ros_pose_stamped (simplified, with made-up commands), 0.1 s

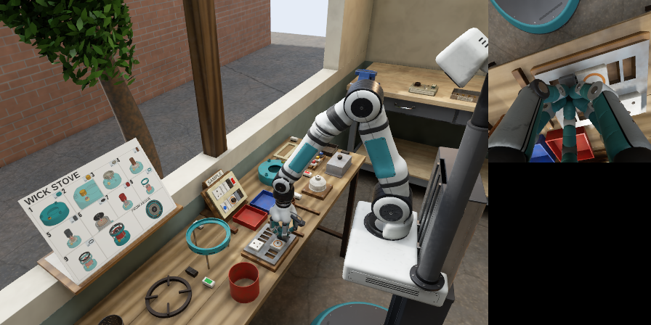R 421 7 74, 0 0 -100, 99 10 0, 11, tips 0 -14 146, 11 -4 145, 7 10 145, -8 11 145, -12 -4 145. Base. Camera 134 960 1056, 35 -76 -54, -92 -39 -5
pose: {position: {x: 0.4209, y: 0.0067, z: 0.0744}, orientation: {x: -0.670, y: -0.742, z: -0.001, w: 0.002}}
gripper: {position: 0.0109}
thumb: {thumb_x: 0.0000, thumb_y: -0.0141, thumb_z: 0.1458}
index: {index_x: 0.0115, index_y: -0.0041, index_z: 0.1454}
middle: {middle_x: 0.0074, middle_y: 0.0104, middle_z: 0.1455}
ring: {ring_x: -0.0081, ring_y: 0.0108, ring_z: 0.1452}
little: {little_x: -0.0123, little_y: -0.0041, little_z: 0.1454}
base: {forward: 0.0000, left: 0.0000, turn_left: 0.000}

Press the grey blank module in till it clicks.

pose: {position: {x: 0.4205, y: 0.0067, z: 0.0666}, orientation: {x: -0.670, y: -0.742, z: -0.001, w: 0.002}}
gripper: {position: 0.0136}
thumb: {thumb_x: 0.0000, thumb_y: -0.0146, thumb_z: 0.1467}
index: {index_x: 0.0136, index_y: -0.0047, index_z: 0.1463}
middle: {middle_x: 0.0086, middle_y: 0.0117, middle_z: 0.1464}
ring: {ring_x: -0.0090, ring_y: 0.0122, ring_z: 0.1462}
little: {little_x: -0.0140, little_y: -0.0049, little_z: 0.1465}
